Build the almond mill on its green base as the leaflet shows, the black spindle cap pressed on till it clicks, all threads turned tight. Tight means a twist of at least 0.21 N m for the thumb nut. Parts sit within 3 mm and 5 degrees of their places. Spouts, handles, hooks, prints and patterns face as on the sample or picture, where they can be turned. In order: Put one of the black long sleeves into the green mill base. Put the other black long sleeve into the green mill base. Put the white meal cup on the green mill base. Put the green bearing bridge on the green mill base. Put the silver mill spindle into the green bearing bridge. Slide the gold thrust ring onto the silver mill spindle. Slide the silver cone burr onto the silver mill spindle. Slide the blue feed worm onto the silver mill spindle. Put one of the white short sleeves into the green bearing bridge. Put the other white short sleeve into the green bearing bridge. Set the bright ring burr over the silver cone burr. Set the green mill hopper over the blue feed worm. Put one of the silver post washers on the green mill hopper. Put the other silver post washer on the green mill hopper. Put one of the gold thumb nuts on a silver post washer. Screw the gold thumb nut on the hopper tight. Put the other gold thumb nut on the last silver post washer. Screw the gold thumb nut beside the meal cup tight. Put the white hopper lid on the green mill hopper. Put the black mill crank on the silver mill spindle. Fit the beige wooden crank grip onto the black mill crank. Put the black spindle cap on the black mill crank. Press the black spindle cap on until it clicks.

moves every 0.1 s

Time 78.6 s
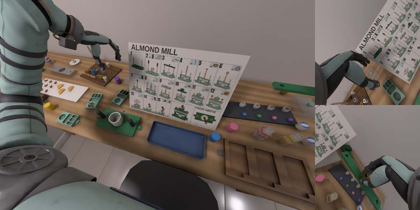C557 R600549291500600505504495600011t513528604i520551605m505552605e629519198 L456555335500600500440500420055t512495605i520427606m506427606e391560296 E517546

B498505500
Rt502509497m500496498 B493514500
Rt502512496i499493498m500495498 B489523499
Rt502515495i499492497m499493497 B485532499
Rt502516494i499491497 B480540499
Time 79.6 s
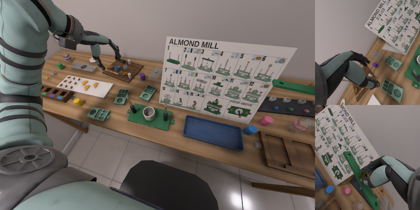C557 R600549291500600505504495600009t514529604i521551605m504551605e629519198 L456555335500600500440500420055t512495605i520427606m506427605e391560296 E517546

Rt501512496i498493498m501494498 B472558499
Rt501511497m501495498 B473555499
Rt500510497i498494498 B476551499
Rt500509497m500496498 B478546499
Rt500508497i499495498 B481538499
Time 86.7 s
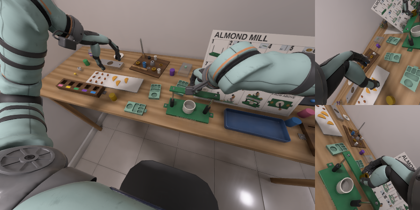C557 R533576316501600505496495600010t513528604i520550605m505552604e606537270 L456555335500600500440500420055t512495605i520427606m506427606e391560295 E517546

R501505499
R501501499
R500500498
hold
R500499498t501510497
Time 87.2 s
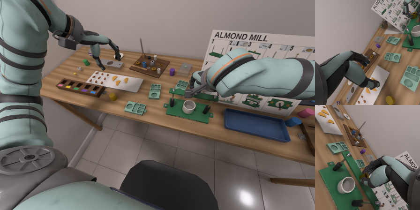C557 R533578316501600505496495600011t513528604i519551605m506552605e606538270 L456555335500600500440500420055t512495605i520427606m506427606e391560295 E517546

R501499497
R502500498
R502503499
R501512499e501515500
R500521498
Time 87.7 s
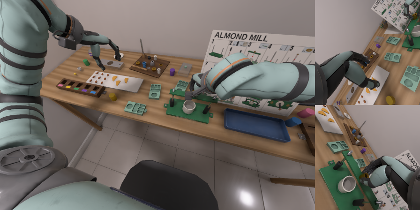C557 R533581316501600505496495600011t513528604i519551605m506552605e607541270 L456555335500600500440500420055t512495605i520427606m506427606e391560295 E517546

R500525498
R500524498
R500517498
R500510498t501508498i500496499m500497499
R500504498t500503500i500499500m500499500
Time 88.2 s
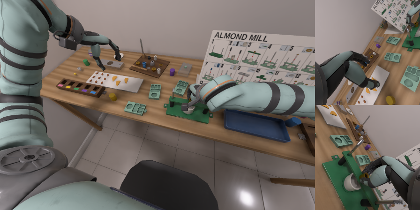C557 R533593315501600505496495600011t513528604i520551605m506552605e607550270 L456556335500600500440500420055t512495605i520427606m506427606e391560295 E517546

R500500499t500499500i500501500m500501500
Rt500498500i499501500m500501500
Rt500498500i499502500m500502500
Rt500497500i500502500m500502500
Rt500495500i500505500m500505500
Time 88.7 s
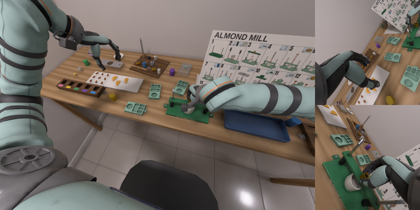C557 R533594315501600505496495600017t513525604i519554605m506555605e607551270 L456556335500600500440500420055t512495605i520427606m506427606e391561295 E517546

Rt500495500
Rm500503500
Rt500498500
Ri501501500
Rt500499500
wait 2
R501489498
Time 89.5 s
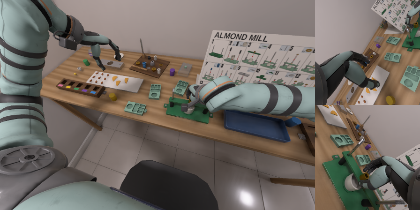C557 R533594315501600505496495600026t513520604i520558605m506559605e607550270 L456556335500600500440500420055t512495605i520427606m506427606e391560295 E517546

R501479499
R501473499499500501500
R501467499
R500459499498500500500
R500452499497500500500
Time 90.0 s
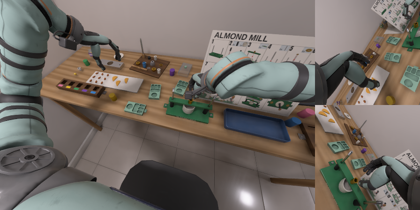C557 R533578316500600504496496600026t513520604i520558605m506559605e606538270 L456556335500600500440500420055t512495605i520427606m506427606e391560295 E517546

R501450499
R501453499498500500500
R501463499
R501475499499500500500
R501487499e500498500
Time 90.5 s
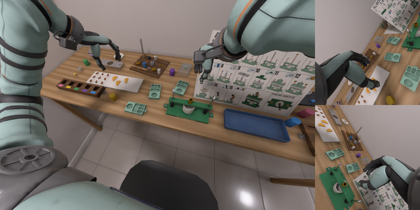C557 R533556316500600500496500600026t513520604i520558605m506559605e605523268 L456556335500600500440500420055t512495605i520427606m506427606e391561295 E517546

hold
hold
hold
hold
B503505500
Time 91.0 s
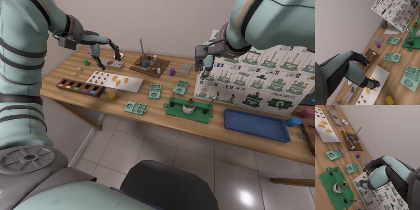C557 R533555315500600500496500600026t513520604i520558605m506559605e605523268 L456555335500600500440500420055t512495605i520427606m506427606e391560295 E517546

B508514500
B514523501
R495500503499500500500 B519531501
B523539501
B526546501
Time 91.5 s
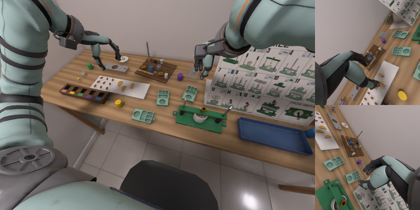C557 R533555316499600500496500600026t513520604i520558605m506559605e606524267 L456555335500600500440500420055t512495605i520427606m506427605e393561294 E517546

B530550501
B532553501
B533555501
R500499500 B532555501
B532554501
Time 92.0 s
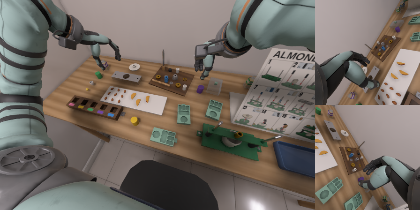C557 R533555315499600499496501600026t513520604i520558605m506559605e607523265 L456556335500600500440500420055t512495605i520427606m506427606e394560292 E517546

B530551501
B527546501
B523539501
B519531501
B514523501
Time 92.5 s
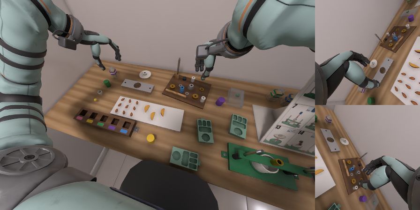C557 R534555315500600499496501600026t513520604i520558605m506559605e607523266 L457556334500600500440500420055t512495605i520427606m506427606e393560293 E517546

B508514500
hold
hold
hold
hold
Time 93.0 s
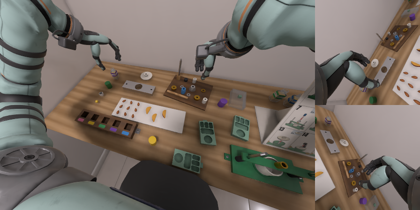C557 R533555315499600500496500600026t513520604i520558605m506559605e605523269 L456555335500600500440500420055t512495605i520427606m506427606e391560296 E517546

hold
hold
hold
hold
hold
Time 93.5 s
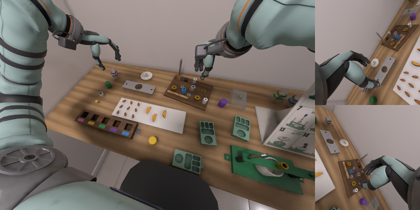C557 R533555315500600500496500600026t513520604i520558605m506559605e605523268 L456555335500600500440500420055t512495605i520427606m506427606e391560295 E517546

hold
hold
Lt500502500i499497500m499506498
Lt500507500i496492500m498522489
Lt500513499i495488499m499532474
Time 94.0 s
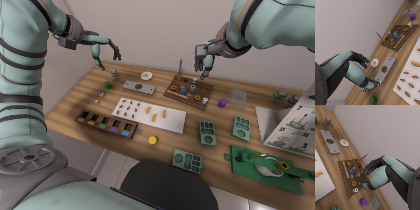C557 R533555315500600500496500600026t513520604i520558605m506559605e605523268 L456555335500600500440500420054t512498605i518422606m504440600e391560295 E517546

Lt501514499i495487498m500529464
Li495491498m501516471
Lt500505499i497496499m501506484
Lm500502494
Lm500501495
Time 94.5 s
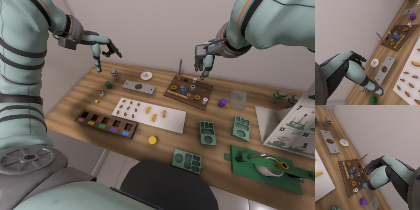C557 R533555315499600500496500600026t513520604i520558605m506559605e605523268 L456555335500600500440500420060t513510603i513411604m505464566e391560295 E517546

Ri500501500 Lm500500496
Rt515506500i501512501m500505502
Rt535523492i502531497m500520504
Rt543539479i502547487m499544498
Rt530551466i501547479m498556486
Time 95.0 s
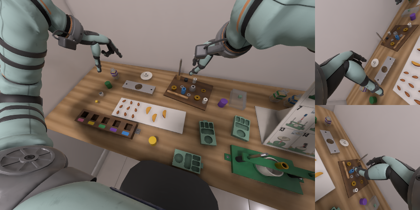C557 R533555315499600500496500600034t552545594i522595601m505588608e605523268 L456555335500600500440500420061t513511603i513411604m505463562e391560295 E517546

Rt504550463i500529483m498546481
Rt489534474i499514489
Rt488516488m499509493
Rt495501501i497495505m499494504
Rt497487509i493468519m499461515
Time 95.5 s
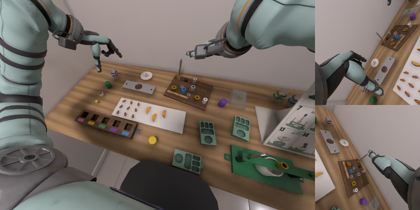C557 R533555315499600500496500600019t549584564i520613589m503619594e605523268 L456555335500600500440500420061t513511603i513411604m505463562e391560295 E517546

Rt490475511i492439521m500425498
Rt480465506i496436513m502426472
Rt474463498i499451501m503451458
Rt480473494i501476497
Ri500491498
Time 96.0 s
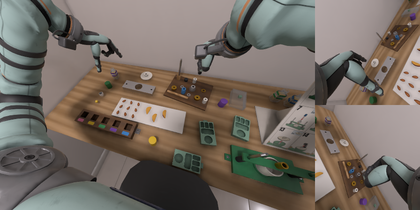C557 R533555315499600500496500600000t523541571i514544606m505537565e605523268 L456555335500600500440500420061t513511603i513411604m505463562e391560295 E517546

Rt495495498i500496499m500499495
Rt498499499i500497499m500500498 L501496498
Rt499499499 L501485498
L500472499
Rt499499499 L500459499e502466507
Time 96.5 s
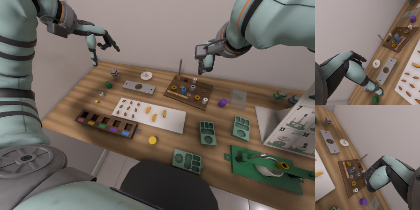C557 R533555315500600500496500600000t519537568i514540605m505537562e605523268 L456547335500600500440500420061t513511603i513411604m505463562e391554296 E517546

L501451498e506460508
L501447498e507458506
L501445498e510459506
Re500503501 L501445498e513461506
L501445499e517461505
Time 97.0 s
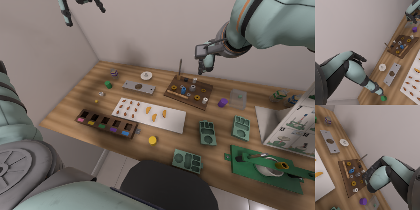C557 R533555315500600500496500600000t518537568i515540604m505537562e605524268 L456518335500600500440500420061t513511603i513411604m505463562e395530299 E517546

L501444499e517459502
L501445498e517458498
L501444497e518457495
L502445497e521458493
L502444497e524457490
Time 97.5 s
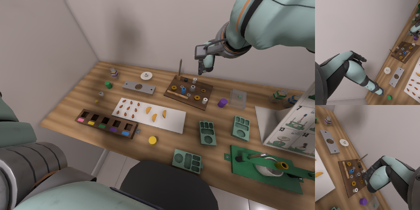C557 R533555315500600500496500600000t518537568i515540604m505537562e605524269 L456488335500600499440499420061t513511603i513411604m505463562e405506297 E517546

L502445498e527457487
L502445499e533456484
L501447498e539457482
L501465497
L501486498
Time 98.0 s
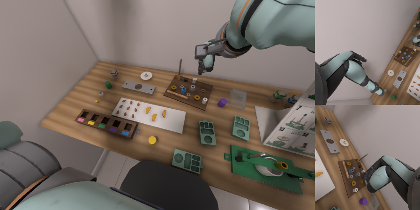C557 R533555315499600500496500600000t518537568i515540604m505537562e604524269 L456464335501600500440500420061t513511603i513411604m505463562e421484288 E517546

hold
L500499500501500500500
hold
hold
hold
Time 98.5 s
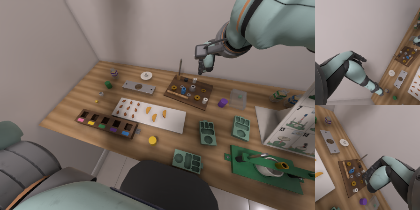C557 R533555315499600500496500600000t518537568i515540604m505537562e605524268 L456464335500600500440501420061t513511603i513411604m505463562e422484288 E517546

hold
L501499497
L502499497
hold
hold
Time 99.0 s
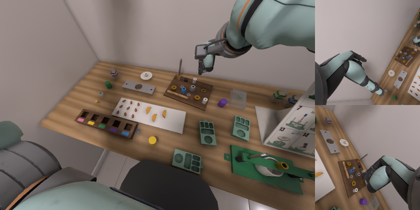C557 R533555315499600500496500600000t518537568i515540604m505537562e605524268 L456465335500600500440501420061t513511603i513411604m505463562e421484288 E517546

L501495499
L501488499
L501489499501500500500
L501495498
hold
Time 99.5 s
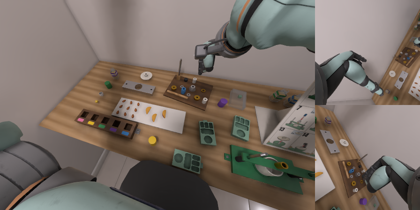C557 R533555315499600500496500600000t518537568i515540604m505537562e604524269 L457461335501600501440501420061t513511603i513411604m505463562e425481287 E517546

hold
L500499498
hold
R501499500 L502500498t500498501i500502501
R502505506501499501500 L507507501t500492501i500508501
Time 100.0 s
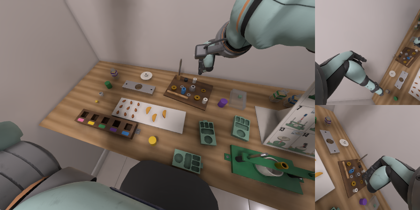C557 R533556316499600500496500600000t518537568i515540604m505537562e605524269 L457462335500600501440501420059t513510603i513412604m505463562e425482287 E517546

R502512514502499503500 L512517505500501500500t500488501i500511501
R504520523504499504500 L519528509500503500500t500488501i500511501
R505525529505498505500 L524535511500504500500i500512500
R505528533505497505500 L527538512499504500500t500494499i500512500
R505529534505497505500 L527538512499504499500t500497498i500511500
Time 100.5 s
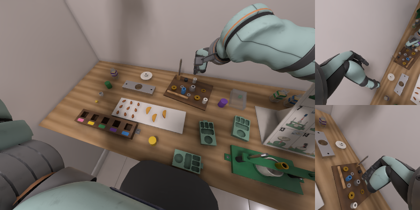C557 R535569332491599506492493599000t518537568i515540604m505537562e606540270 L469481341500600501436500423035t513495605i513431605m505463562e419493295 E517546

R506530533505498506500 L528539511500505499500t500493499i500512500
R506530533506498506500 L527539511500505500500t500490500i500507500
R506529534506497506500 L527539512500504500500t500489500i500505500
R506530533506497505500 L528540513500504499500t500489500i500504500e502520514
R504532526505498504500 L528539513500504499500t500499499i500505499e505519514
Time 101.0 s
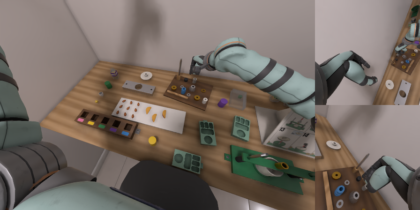C557 R538587351480597514488484598000t518537568i515540604m505537562e603558271 L484504349500600501430501429018t513483605i513441606m505464562e417505304 E517546

R503532518504499503500 L527539512500504500500t501490498i502516496m500500498
R502526510 L527540512500505500500t500497500i500501500m501500500
R501518503502500501500 L527539512500504500500t500492499i500506499m500500499
R500508500501500501500 L527539512500504500500t501483496i501512496m500500498
L527539512500504499500t499501501i499495501m500500501
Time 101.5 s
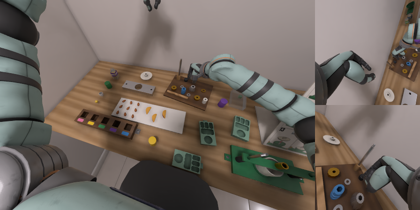C557 R538598355477596516488481597000t518537568i515540604m505537562e601567270 L500527357500600500424500435000t513471602i514455602m505464560e423516312 E517546

L527539512500504499500
L527540512500504500500
L528540512500504500500
L528539512500504500500
L527539513501504500500
